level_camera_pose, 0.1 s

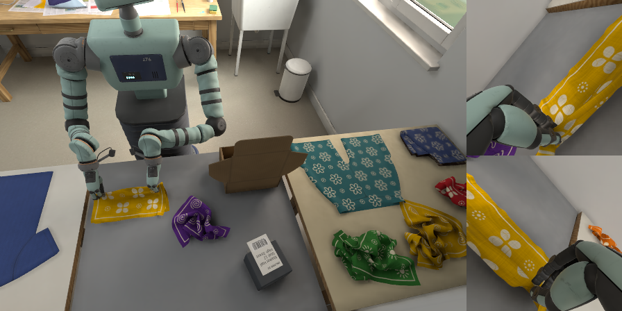R -450 879 443, 0 100 0, 14 0 -99, 0, tips 13 33 103, 18 45 104, 3 45 104. L -252 879 473, 0 100 0, -14 0 99, 0, tips 13 -32 106, 18 -43 106, 4 -40 105. Base. Camera 1704, 5 80 59, 100 -6 0
R388720361500600500514500401000t500500500i500500500m500500500 L437720368500600500486500599000t500500500i500500500m500500500 B500500500

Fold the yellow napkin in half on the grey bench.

R387722366500600500514500401000t500503499i500498499 L436722373500600500486500599000t500484495i498509496m500503498
